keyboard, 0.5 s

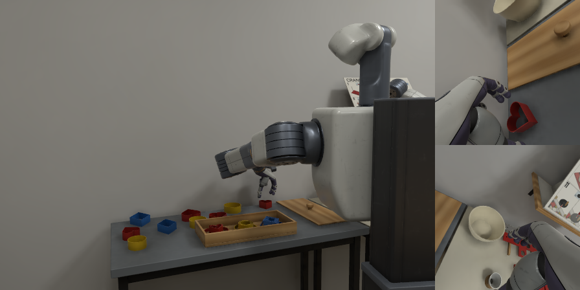R 654 140 1362, 0 100 0, -6 0 100, 96, tips 15 -12 123, 21 106 124, 4 106 125, -13 107 122, -28 104 102. L 222 407 1530, -13 98 14, -76 0 -65, 75, tips 15 -2 124, 24 -92 125, 7 -92 125, -10 -40 66, -21 -39 59. Base. Camera 1281, 0 11 99, 100 3 0

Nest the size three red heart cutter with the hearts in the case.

L> d6 f4 w13 i1 e1
